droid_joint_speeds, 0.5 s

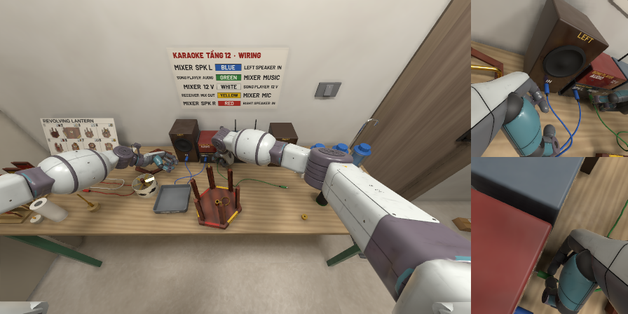R joints 74 13 -86 69 60 -72 156, 772 108 43, 21 63 -75, 1 -77 -64, 0, tips 24 43 134, 27 68 137, 9 55 79. L joints 69 60 -89 76 140 -36 4, 698 329 89, -21 -81 -54, -94 1 35, 15, tips 24 -33 133, 26 -83 135, 9 -55 93. Torso joints 560. Base. Head 0 45. Camera 120 0 743, 71 0 -71, 0 -100 0

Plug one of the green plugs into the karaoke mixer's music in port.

[0.00, -0.02, 0.01, -0.05, 0.01, 0.01, -0.03, 1.00, 0.000, 0.000, 0.000, 0.000, 0.000, 0.000, 0.000, 0.000, 0.000, 0.00, 0.00, 0.00, 0.00, 0.00, 0.00, 0.00, 0.88, 0.000, 0.000, 0.000, 0.000, 0.000, 0.000, 0.000, 0.000, 0.000, 0.000, 0.000, 0.000, 0.000, 0.00, 0.00]
